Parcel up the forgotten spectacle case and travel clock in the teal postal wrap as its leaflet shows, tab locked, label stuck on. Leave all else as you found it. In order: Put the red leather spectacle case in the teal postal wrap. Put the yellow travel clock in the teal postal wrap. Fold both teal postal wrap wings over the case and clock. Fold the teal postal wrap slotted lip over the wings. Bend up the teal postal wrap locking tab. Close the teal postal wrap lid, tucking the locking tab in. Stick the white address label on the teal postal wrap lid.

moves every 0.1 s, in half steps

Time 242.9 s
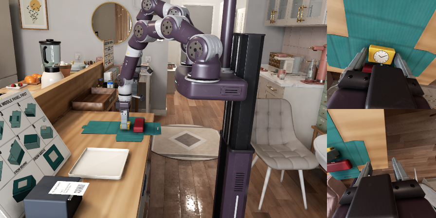C517 R464599637500600500497500600060e488477624 L458626575500600500498500600082e485509551

hold
hold
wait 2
R511510483500498494500 L503470500
R520524469497498489500 L505446494500500497482
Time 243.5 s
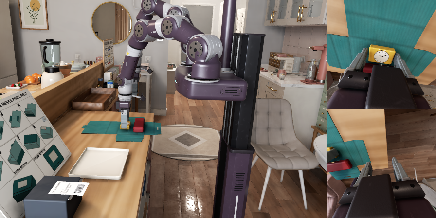C517 R465600636501600500496500600060e487478623 L458624575500600500498500600078e485507550

R524530462495500487500 L523448469502502491500
R524532462497500489500 L543462442505502486500
R525532461497500489500 L553480424505500483500
R525530461495500487500 L557492417506500481500
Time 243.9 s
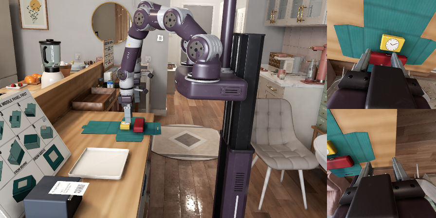C517 R470608628511599497496504600060e482484621 L466616565508600504499497600060e485496544

R525530461495498487500 L559496415508502480500
R525530464497498489500 L557498417508502480500
R523532464497500489500 L555506417506502481500
R523530464494500489500 L546514420504500484500
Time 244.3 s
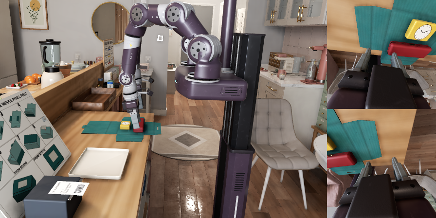C517 R475615620520598494496507600060e477491618 L478616548522597509499491600060e482493532

R523526467495500490500 L528522434502500491500
R519522474497500492500 L512526454
R511512485 L506516476
R505502494499500499500 L504504490
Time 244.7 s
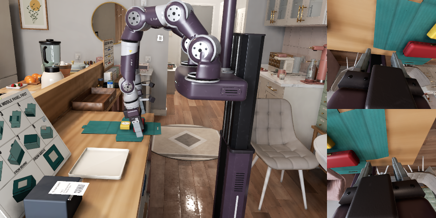C517 R478620614527596491497510599060e474496616 L481621537526596511499489599060e479497525

hold
hold
R501518496 L503520503
R503538494 L503540506499498499500
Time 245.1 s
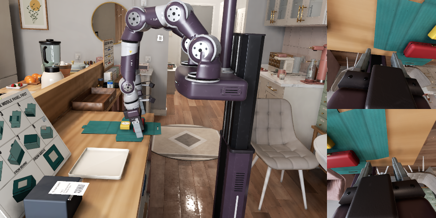C517 R478622614527596491497510599060e474498616 L481622538526596510499490599060e479499526

R501538496 L503538503
R503524497500502503500 L500524500
R503510497 L501510499
R504506498500500500500
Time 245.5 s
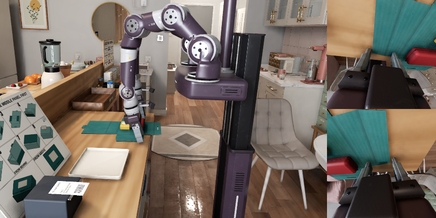C517 R478627614525596491497510599060e472503616 L481628538526596509498491600060e478504527

hold
hold
R504502490 L502502507
R509498484 L505500513
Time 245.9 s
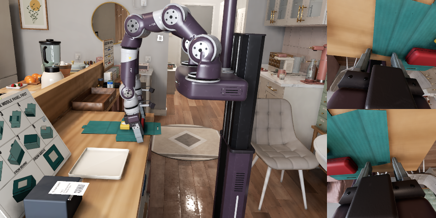C517 R478627613526596492497509600060e472503615 L481628539526596509498491600060e478504528

R526498486497502500500 L519500509503502500500
R545498490 L536500503504504501500
R562496489496504499500 L550500502503504500500
R569496490497506497500 L554498501504504498500
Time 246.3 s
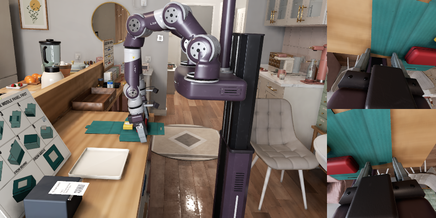C517 R485627612525596491499509600062e474502616 L487628539525596508500492600062e481503530

R568498492 L552498502504504498500
R562498492496504499500e507504522 L547500502506504500500
R555496493494504497500 L540498501507504498500
R547498499491502498500 L531498502511504500500
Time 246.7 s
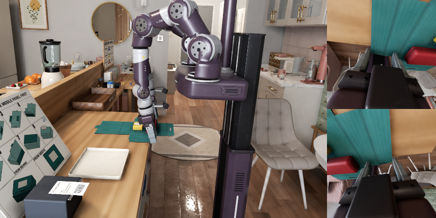C517 R497627611525596490502510599062e475502620 L497628538526596508503491600062e487503530

R530500503484500499500 L516500501517502499500
R516502501479500499500 L508504500521500498500
R505502494484500499500 L504504501517500499500
R501502490492500500500 L502502507510500501500
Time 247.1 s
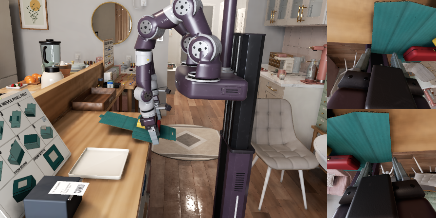C517 R501628612525595479503521598061e484504625 L500628538527595518504480598061e491505524

R501500490 L499500507506500500500
hold
hold
hold
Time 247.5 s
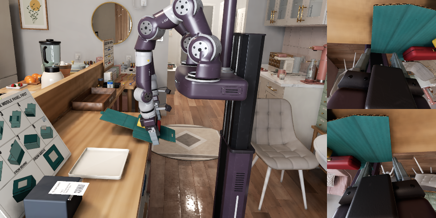C517 R500628612525595479503521598062e484504625 L500629538527594519504479598062e491505523

R504494490499500499500 L499494507500500500500
R504490490504500498500 L499488507496500502500
R505488491507498498500 L498486509493500502500
R502488491508498500500 L495488509492502500500
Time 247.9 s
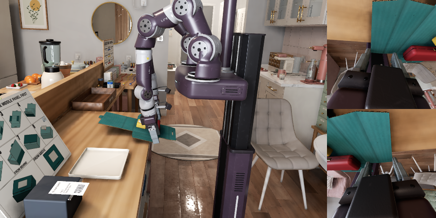C517 R500627611525596484503516599062e482502623 L500627538527595514503485599062e490503526

R483490492504500498500 L476492511
R463496493 L455496510501500501500
R455498496 L444498511
R452498496 L441498511
